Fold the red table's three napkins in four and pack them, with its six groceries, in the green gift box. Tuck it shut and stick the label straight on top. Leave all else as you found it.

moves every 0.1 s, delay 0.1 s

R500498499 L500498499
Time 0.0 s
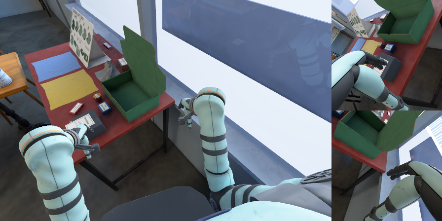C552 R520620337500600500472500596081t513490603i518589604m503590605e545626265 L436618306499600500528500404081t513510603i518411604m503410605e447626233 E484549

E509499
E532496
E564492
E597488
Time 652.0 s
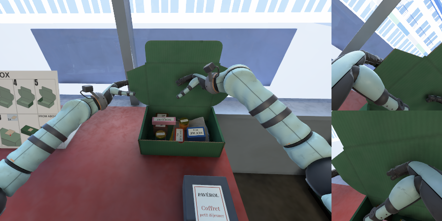C538 R511569367415553504505500600081t513490603i518589604m503589605e587576286 L467571375598500520520500402081t513510603i517409604m503410605e400588278 E502524

L503497485
L504497485i501503501
Rm501502500 L506498485
Rm501503500 L507498486i500503501
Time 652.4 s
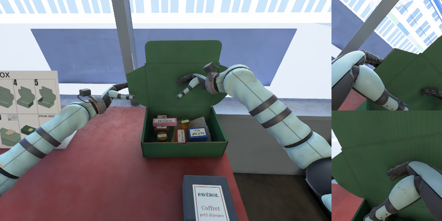C538 R511569367415553504505500600081t513490603i518589604m503588605e587576286 L468571369598500520520500402081t513510603i518410604m503410605e394586275 E502524

L509498487i500503501
L510498488
L510497490
L508497492i500503501
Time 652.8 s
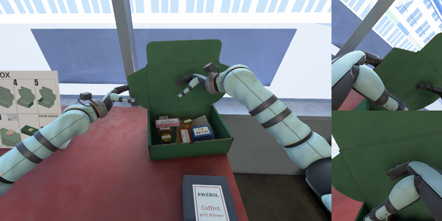C538 R511569368415553504505500600081t513490603i518589604m504589606e587576286 L470571365598500520520500402081t513510603i518411604m503410605e392586273 E502524

L505498495
Rm500502499
hold
hold
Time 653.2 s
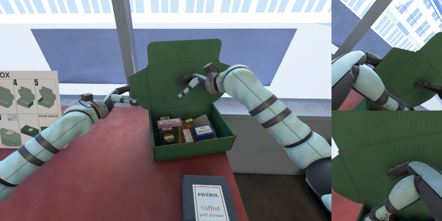C538 R511569368415553504505500600081t513489603i518589604m504590605e587576286 L472571364598500520520500402081t513510603i518411604m503410605e393588272 E502524

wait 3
Li500502500
hold
Li499502500
Li499503501
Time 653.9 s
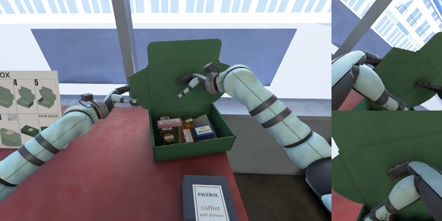C538 R511569368415553504505500600081t513489603i518589604m503590605e587576286 L472571364598500520520500402081t513510603i518412604m503410605e394588272 E502524

Li499505502
Li500507502
hold
Li500506501
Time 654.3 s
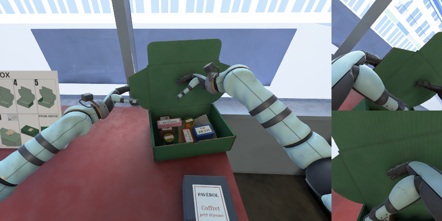C538 R511569368415553504505500600081t513489603i518589604m503590605e587576286 L472571364598500520520500402081t513510603i517414605m503410605e393588272 E502524

Li500505501
Li500506501
Li500507502
Rm500503500
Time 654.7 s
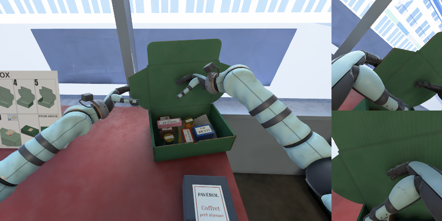C538 R511569368415553504505500600081t513489603i518589604m503589605e587576286 L472571364598500520520500402081t513510603i518416605m503410605e393588272 E502524

Li499507502
Li500506501
Li500504500
Li500503500
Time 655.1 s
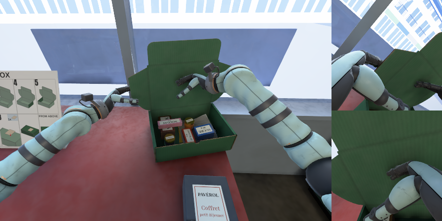C538 R511569368415553504505500600081t513489603i518589604m503590606e587576286 L472571364598500520520500402081t513510603i517419607m503410605e394588272 E502524

Li500502500
hold
hold
Rm500502499 Li500504501
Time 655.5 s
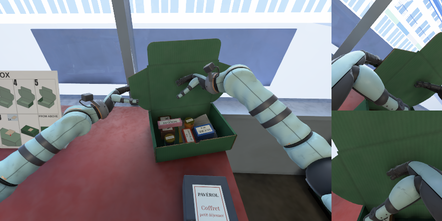C538 R511569368415553504505500600081t513489603i518589604m503590606e587576286 L472571364598500520520500402081t513510603i518419606m503410605e394588272 E502524

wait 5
Rm501502499
Li499503500
hold
hold
Rm500503499 Li500504501
Li500505502
Li500506502
Li500505501
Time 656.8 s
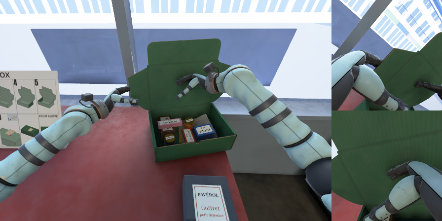C538 R511569368415553504505500600081t513489603i518589604m504589605e587576286 L472571364598500520520500402081t513510603i517418606m503410605e394588272 E502524

Li500503500
Li500500499
Rm500503500
Li500501500
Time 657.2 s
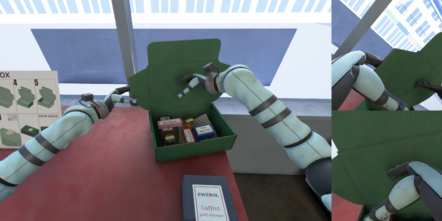C538 R511569368415553504505500600081t513489603i518589604m503589605e587576286 L472571364598500520520500402081t513510603i517419606m503410605e393588272 E502524

hold
hold
Li500504501
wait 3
Li501504501
hold
hold
Li500504501
Lt500489502i500501501m500505500
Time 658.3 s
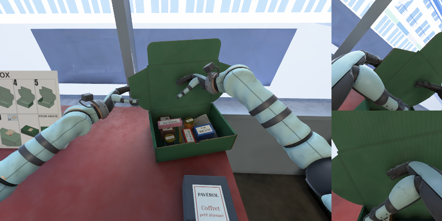C538 R511569368415553504505500600081t513489603i518589604m503590605e587576286 L472571364598500520520500402081t513510603i518418606m503410605e393588272 E502524

L501497500t500484502i500498500m500511500
L501497502500499500500t500483501i500497499m500512500
L501497505500498500500t500488500i500496499m500512500
L500497506500498501500t500489500i500497499m500512500
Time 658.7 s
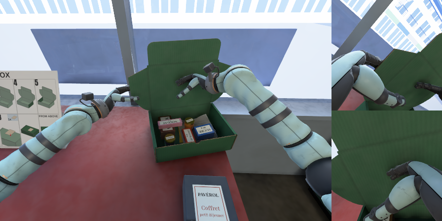C538 R511569368415553504505500600081t513489603i518589604m503590605e587576286 L472571365598500521521499402064t513495605i518416606m503421605e394588273 E502524

L500497506500498501500t500494500m500512500
L500497506500498500500t500492500m500498500
L499497506501497500500t500496500i500501500m500499500
L499497506t501487498i500507502m500502499
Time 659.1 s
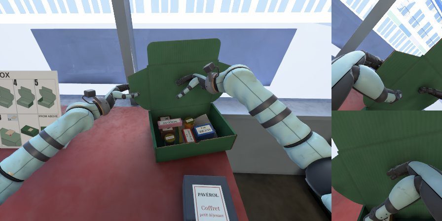C538 R511569368415553504505500600081t513489603i518589604m503591605e587576286 L471571368597500524524500403053t513486605i518414605m503428606e396588274 E502524

L500497506500498500500t502476494i499516503m500510499
Rm501500499 L500497506500497500500t500502500i500496499m500501500
L500497506t499506501i500498498m500503500
L499497505500498500500i500500497m500505500
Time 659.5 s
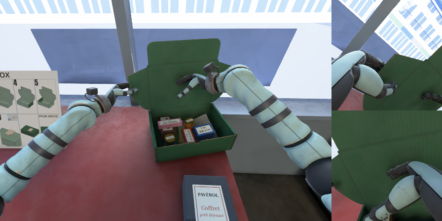C538 R511569368415553504505500600081t513489603i518589604m504591605e587576286 L471570371596500527527500404029t514471602i517425608m503433605e399590276 E502524

L499497504m500505500
Rm500500501 L500498502500499500500i500508499m500505500
Li500511500m500503500
Rm499500501 Li500513500
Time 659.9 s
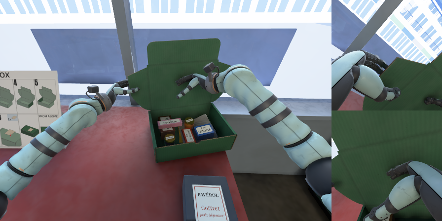C538 R511569368415553504505500600081t513489603i518589604m504591604e587576286 L470570374596500528528500404039t513482604i517425605m503436605e400589277 E502524

Rm499499500 Lt501488498i500508500m500504499
Lt500501500i500501500m500501500
R501497496501500499500t500505501i500492501m500494500 Lt500501500i500501500
R503494492503499497500t500510501i500486501m500489500 Lt500506501i500502500m500499501
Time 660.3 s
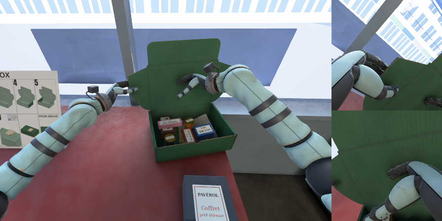C538 R511569368415553504505500600081t513489603i518589604m503590605e587576286 L470570374596500529529500404026t513477604i517436605m503440605e400589277 E502524

R507489488505499493500t500512501i500486501m500488500
R510485485507499490500t500511500i500495500m500488500 Lm500499500
R510482483508498489500t500505500i500497500m500495500 Lt500501500
R509480485509498488500t500502500m500499500
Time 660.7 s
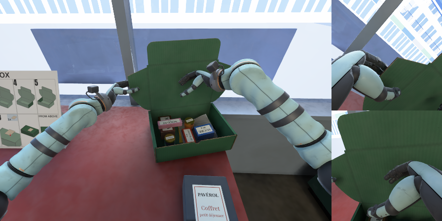C538 R514565362422562508503491600061t513502604i518575605m503576605e591574285 L470570374596500529529500404032t513483604i517438605m503439605e400589277 E502524

R508480488509498487500t500511500i500491500m500497500
R507479490508498487500t500503500i500499500m500499500
R506478492508498488500t500510500i500495500m500496500
R504478494509498488500t500496500i500503500m500499500
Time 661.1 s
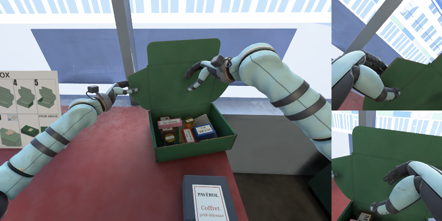C538 R518557358435575515497478597051t513509605i518571606m503574605e595567284 L470570374596500529529500404032t513483604i517438605m503438605e400589277 E502524

R502477496509499488500
R500474499508500487500m500501500
R499471502507501487500i500502500
R498468506506502487500
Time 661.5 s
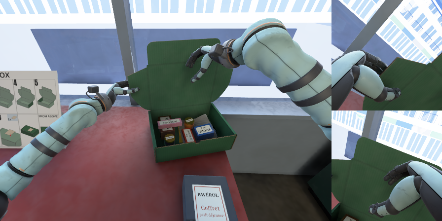C538 R519547358450583525490467594055t513506605i518573606m503573605e595558286 L470570374596500529529500404032t513483604i517438605m503438605e400589277 E502524

R498466509507503487500
R499467512507503486500
R500472513507502486500
R499479514507502487500
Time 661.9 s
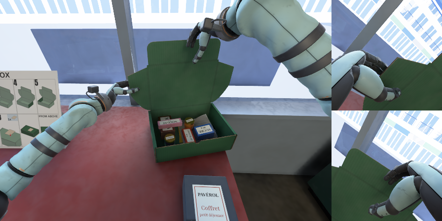C538 R520533363469589534486460591056t513505605i518574606m503574605e588546289 L470570374596500529529500404032t513483604i517438605m503438605e400590277 E502524

R499487517506503488500
R498494520504503492500
R496498522502502495500
R494498524502502495500
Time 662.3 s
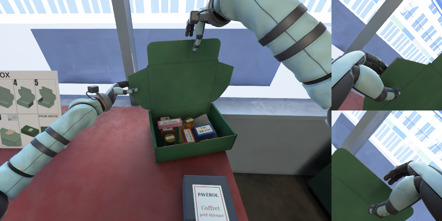C538 R519529372484590541483457588056t513505605i518574606m503574605e579539292 L470570374596500529529500404032t513483604i517438605m503438605e400590277 E502524

R494499521502503495500
R496500515501502497500
R498502509501501498500
R500506506
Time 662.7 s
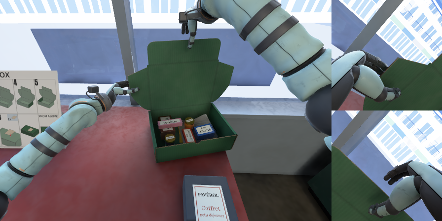C538 R517529380491590542482457588056t513505605i518574606m503574605e569536293 L470570374596500529529500404032t513483604i517438605m503438605e400590277 E502524

R500511504
R500515503
R500516502
R500512500
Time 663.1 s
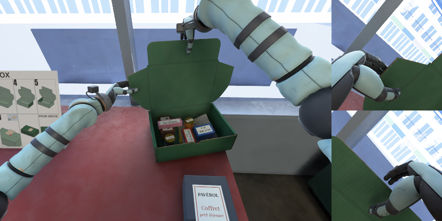C538 R517535384492590543482456588056t513505605i518574606m503574605e568539294 L470570374596500529529500404032t513483604i517438605m503438605e400589277 E502524

R501508499
R501503498
hold
hold
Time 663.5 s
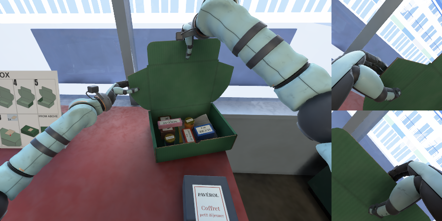C538 R516538384492590543483456588056t513505605i518574606m503574605e569541294 L470570374596500529529500404032t513483604i517438605m503438605e400589277 E502524

Rt500502500i500499500m500498500
Rt500505500i500496500m500495500
hold
Rt500504500i500496500m500495500
Rt500504500i500495500m500495500
Rt500504500m500495500
